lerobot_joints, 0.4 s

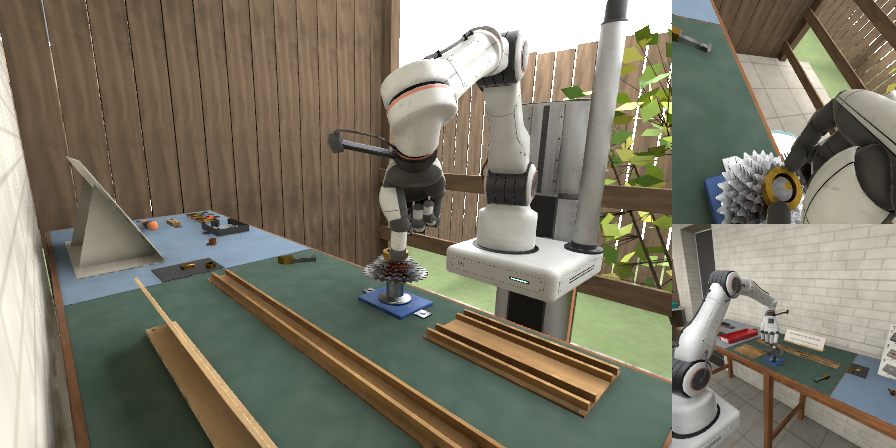R joints -15 31 79 -62 128 109, 572 57 94, 1 -1 -100, -74 -67 0, 21, tips 23 37 155, 24 96 156, 9 64 89, -14 60 80, -31 59 72. Torso joints 459. Base. Camera 1059 499 302, -60 -77 -22, -78 62 -2
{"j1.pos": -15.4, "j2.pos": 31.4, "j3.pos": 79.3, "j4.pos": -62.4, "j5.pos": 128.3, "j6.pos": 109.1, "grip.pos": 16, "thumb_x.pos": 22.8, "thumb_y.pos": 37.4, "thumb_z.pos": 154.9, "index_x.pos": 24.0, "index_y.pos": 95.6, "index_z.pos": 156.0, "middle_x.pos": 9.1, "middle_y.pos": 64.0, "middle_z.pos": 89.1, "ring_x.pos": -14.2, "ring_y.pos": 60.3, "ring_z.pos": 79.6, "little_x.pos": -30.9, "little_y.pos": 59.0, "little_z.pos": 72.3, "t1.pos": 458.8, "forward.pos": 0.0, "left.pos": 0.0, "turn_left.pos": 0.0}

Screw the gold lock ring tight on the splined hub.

{"j1.pos": -5.3, "j2.pos": 37.6, "j3.pos": 69.8, "j4.pos": -45.6, "j5.pos": 139.8, "j6.pos": 138.6, "grip.pos": 4, "thumb_x.pos": 24.3, "thumb_y.pos": 45.5, "thumb_z.pos": 152.1, "index_x.pos": 24.9, "index_y.pos": 89.8, "index_z.pos": 153.8, "middle_x.pos": 9.1, "middle_y.pos": 64.0, "middle_z.pos": 89.0, "ring_x.pos": -14.6, "ring_y.pos": 59.9, "ring_z.pos": 79.8, "little_x.pos": -30.2, "little_y.pos": 59.0, "little_z.pos": 72.4, "t1.pos": 458.8, "forward.pos": -0.1, "left.pos": 0.0, "turn_left.pos": 0.0}
